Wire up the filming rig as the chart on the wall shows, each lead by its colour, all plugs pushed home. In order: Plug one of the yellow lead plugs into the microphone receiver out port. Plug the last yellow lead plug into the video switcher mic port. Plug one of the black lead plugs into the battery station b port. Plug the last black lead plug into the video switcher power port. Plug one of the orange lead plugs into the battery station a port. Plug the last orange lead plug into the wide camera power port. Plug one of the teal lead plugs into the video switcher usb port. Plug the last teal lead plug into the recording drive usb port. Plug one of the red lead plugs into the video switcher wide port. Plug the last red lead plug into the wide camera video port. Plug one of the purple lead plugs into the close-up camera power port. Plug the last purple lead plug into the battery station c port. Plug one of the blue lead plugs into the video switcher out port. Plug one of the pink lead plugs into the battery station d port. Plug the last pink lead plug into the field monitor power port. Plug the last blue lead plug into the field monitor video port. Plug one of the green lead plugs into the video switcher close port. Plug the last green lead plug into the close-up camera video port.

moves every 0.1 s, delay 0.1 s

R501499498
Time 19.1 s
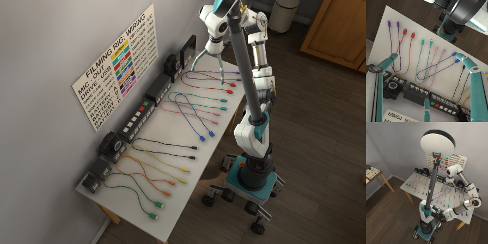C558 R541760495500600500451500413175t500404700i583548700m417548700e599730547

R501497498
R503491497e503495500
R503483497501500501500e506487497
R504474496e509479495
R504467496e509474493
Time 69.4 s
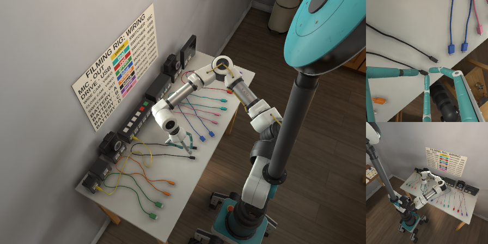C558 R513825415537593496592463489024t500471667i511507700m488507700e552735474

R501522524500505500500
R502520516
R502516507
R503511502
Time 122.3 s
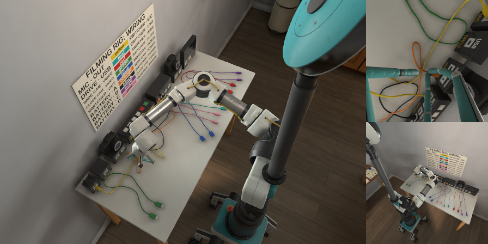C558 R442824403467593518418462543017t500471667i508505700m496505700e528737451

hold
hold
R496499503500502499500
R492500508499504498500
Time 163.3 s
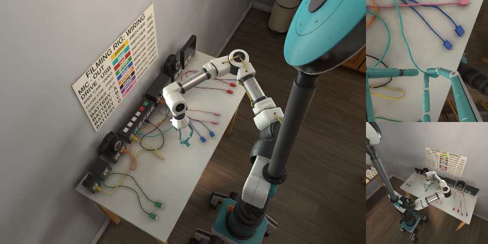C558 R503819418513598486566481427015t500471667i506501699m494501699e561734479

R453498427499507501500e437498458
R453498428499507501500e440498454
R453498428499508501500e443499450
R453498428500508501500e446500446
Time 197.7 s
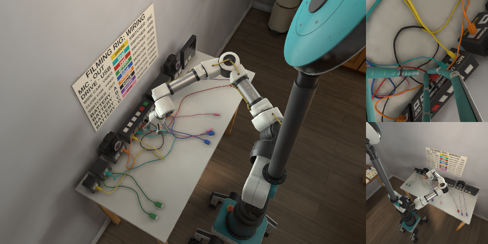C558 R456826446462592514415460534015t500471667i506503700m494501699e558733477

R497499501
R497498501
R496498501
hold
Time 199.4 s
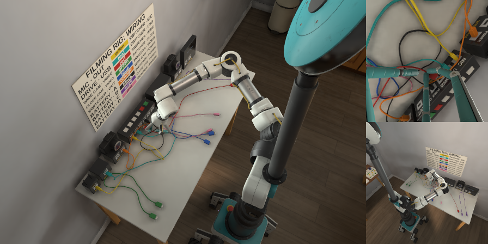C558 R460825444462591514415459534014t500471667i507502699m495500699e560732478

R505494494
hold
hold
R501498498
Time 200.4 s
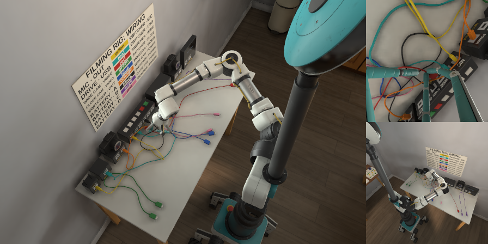C558 R461824443462591513415460533014t500471667i507502699m495500699e561732478

R490501506
R493501504
R495501502
R496500501
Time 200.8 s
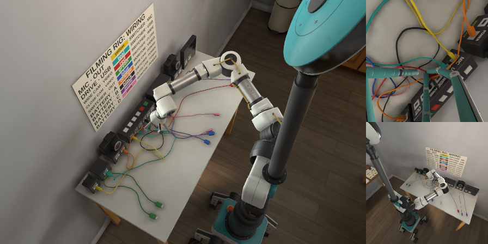C558 R457825446461591513414459532014t500471667i507502699m495500699e560733478

R498500501
R498499501
R498499501
R497499500
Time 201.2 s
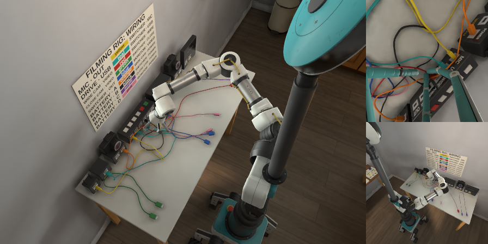C558 R456826446461591513414459532014t500471667i507502699m495500699e559733478

R497498500
R497498500
hold
hold
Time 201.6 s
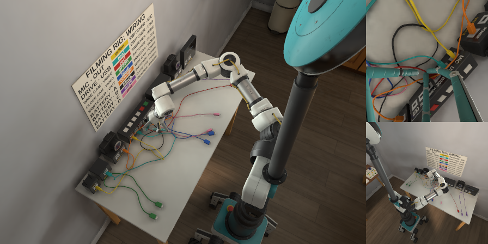C558 R455826447461591513414459532014t500471667i507501699m495499699e559733477

hold
R496498500
R495498501
R493499502
R492499502500501501500
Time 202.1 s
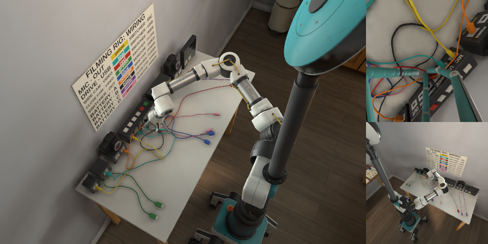C558 R455825447461591513414459532015t500471667i507500699m495498698e558733477

R491499503500502501500
R490498503i493506498m504510500
R490498503501503501500i490510497m506515500
R490498503i488512497m505516500
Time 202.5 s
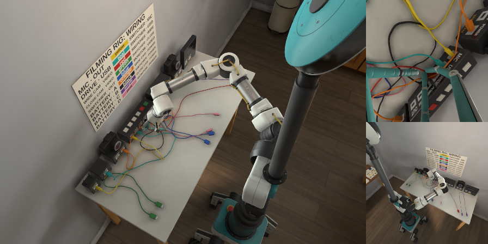C558 R453825448462591513415460534017t500471667i507497698m494494697e557734477

R489498504501503501500i487511497m504516501
R489498504i485510498m505516502
R488497505500503501500i485510499m506515503
R488497506
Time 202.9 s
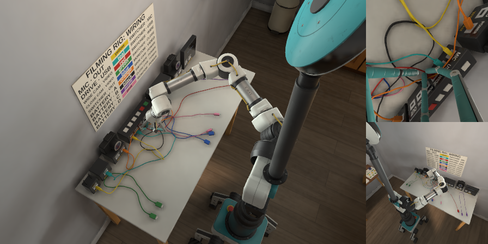C558 R452825448462592514416460536017t500471667i505497697m492495697e555734476

R488498506
R491499506
R497500503501501502500
R503501500
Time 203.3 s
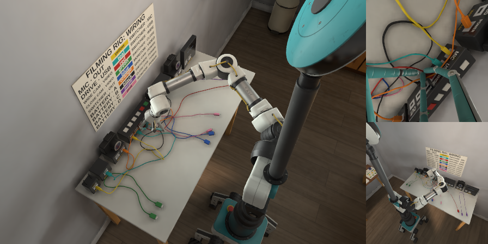C558 R451825448463592514416460537020t500471667i504494697m492491697e555734475

R507502498
R509503497
R508502497
R506502498i499499498m508502498
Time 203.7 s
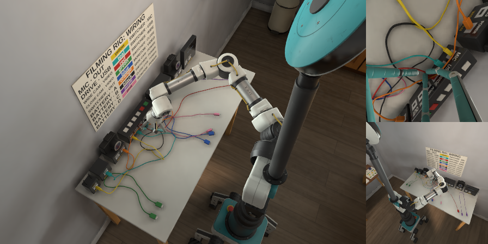C558 R454826447462591515417459538016t500471667i504504699m491502700e557733476

Ri498494496m513499495
Ri496490495m516496493
Ri492488494m518496492
Ri487487493m519495492
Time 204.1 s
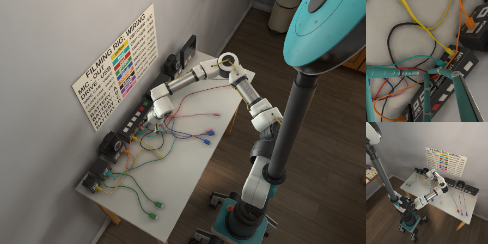C558 R454826447461591515417458538015t500471667i508503698m495502698e557733477

Ri484489494m519495492
hold
Ri510506500m491506500
Ri508505498m492507499
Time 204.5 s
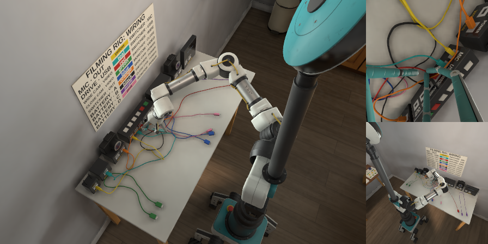C558 R454826447461591515417458538014t500471667i507500698m496501698e557733477

R502498497i508505498m492507498
Ri502503501m495503501
Ri498502503m499500503
Rm501499503
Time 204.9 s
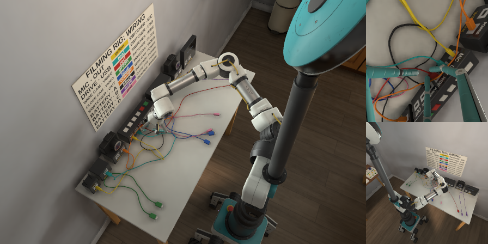C558 R455826447461591515417459538028t500471667i515506697m487508697e557733477

Ri497499501
Rm501499500
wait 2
R501498498
R502495498
R505489496i500501500
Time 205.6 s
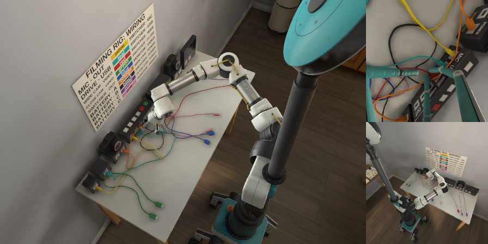C558 R455826447461591515417459538024t500471667i512506699m488506699e557733477

R509482495501501499500
R516477497501505499500
R525475500502511499500e512481501
R535478509502520499500
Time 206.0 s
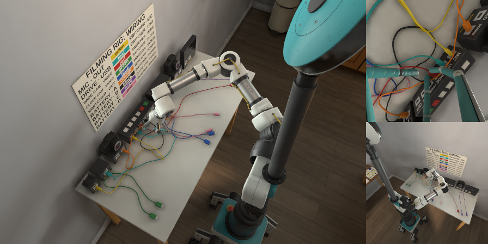C558 R457822446462591516417459539024t500471667i512507699m488506699e559731477

R545482517501529499500
R552489527500539499500
R557494534500545499500m500500501e522491507
R560498539500549499500e523492507
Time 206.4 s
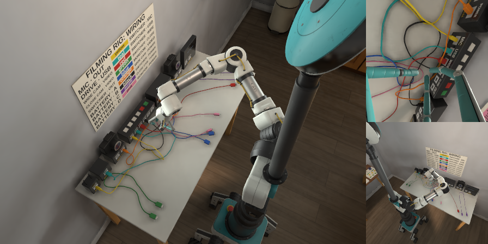C558 R473816453470591528434459563024t500471667i512507699m489506699e567724479

R560499540500550499500
R560500542500551499500
R560500543500551499500
R560500544500551499500
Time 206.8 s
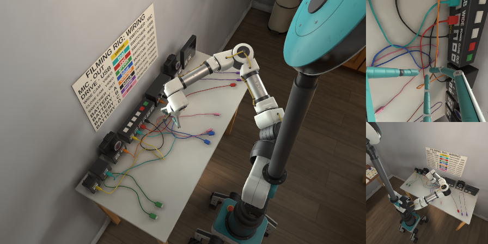C558 R493816467490592539477460589024t500471667i512507699m489506700e575723482

R560501545500551500500e533507512
R560502545500551500500
R560501546500551500500
R561501547500551500500
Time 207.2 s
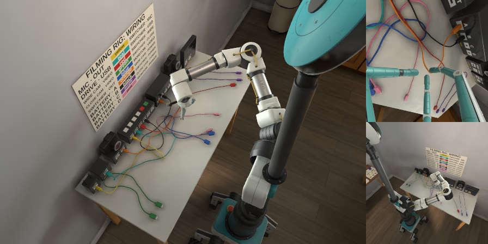C558 R513817482511592538528461588024t500471667i512507699m489506700e587726486

R561501548500551500500
R562501549500551500500
R563501549500550500500e545519507
R564502550500550500500e544519505
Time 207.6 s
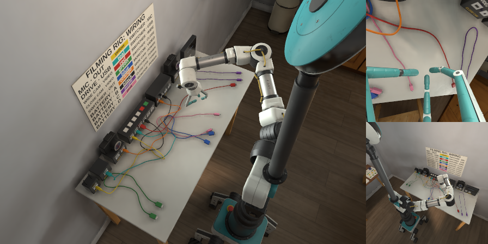C558 R534818497529592525571462559024t500471667i512507699m489506700e602732489

R565504550500550500500e543520503
R565506551500550500500e542524502
R565508550500549500500e539528502
R561509546501545500500
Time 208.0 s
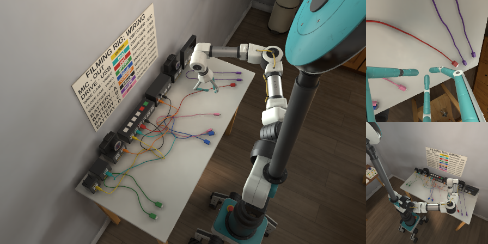C558 R555819512537593505592462513024t500471667i512507699m489506700e616739490

R555509540501540500500
R543507530501531500500
R531504521501522500500
R518501511501513499500
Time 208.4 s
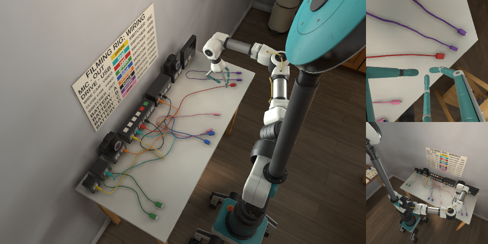C558 R571823524535593489589463473024t500471667i512507699m489506700e625745489

hold
hold
R501499499
hold
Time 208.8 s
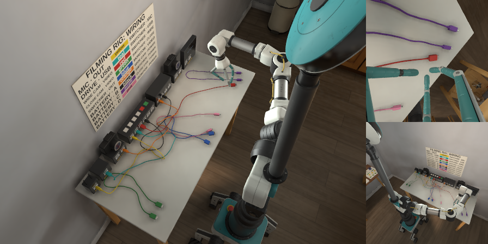C558 R575823526535593486586462466024t500471667i512507699m489506700e625745489

hold
R500502501500492500500
R500506503500483501500
R501512506500471501500
R502516509500463501500
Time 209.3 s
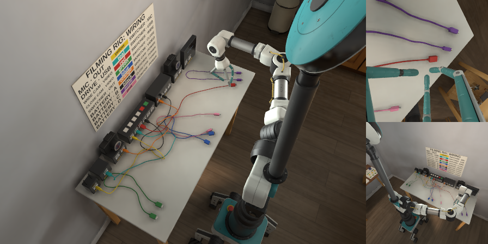C558 R575824527536593488588462471024t500471667i512507699m489506700e625745489

R503518509500462500500
R503518508500467500500
R503517505500478500500
R503514502
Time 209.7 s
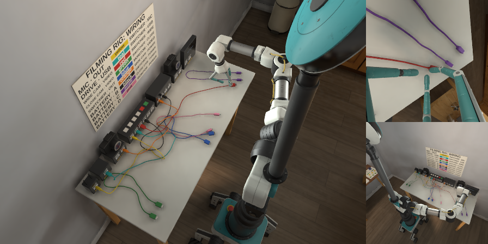C558 R575831532537593504592463511024t500471667i512507699m489506700e628747489

R503510501
R504506500
R503503499
R503501499
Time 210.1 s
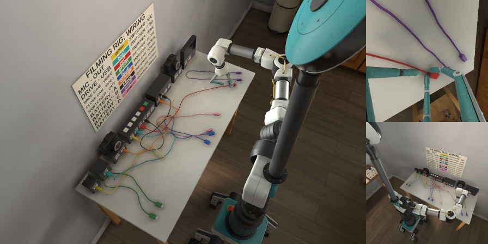C558 R576834533537593506591463516024t500471667i512507699m489506700e629748489

hold
hold
Rm500501499
hold
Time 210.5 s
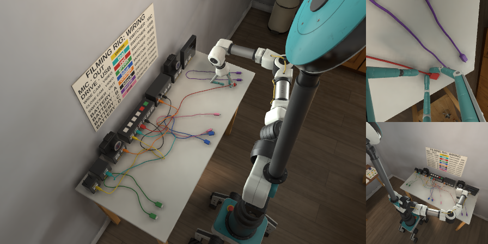C558 R577835533537593506591463516024t500471667i512507699m489506700e629748489

hold
hold
Rm500500501
Ri491495499m508495499
hold
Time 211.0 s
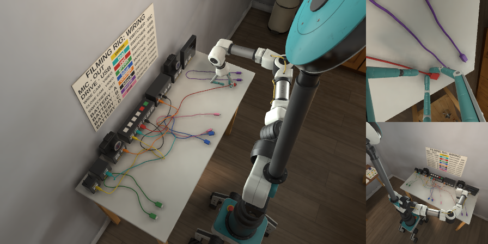C558 R577835533537593506591463516024t500471667i512507699m489507699e629748488

hold
Ri491495497m509495497
Ri487493496m513494496
Ri483492494m517493494
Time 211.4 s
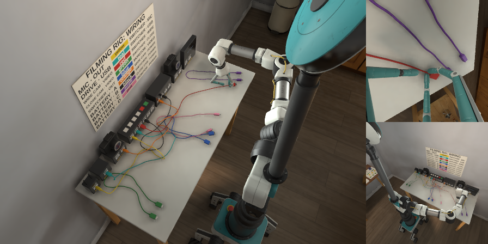C558 R577835533537593506591463516017t500471667i507503699m493503699e629748488

Ri481492492m519493493
Ri478493491m521494491
Ri478496491m522496491
Ri476498491m523498491
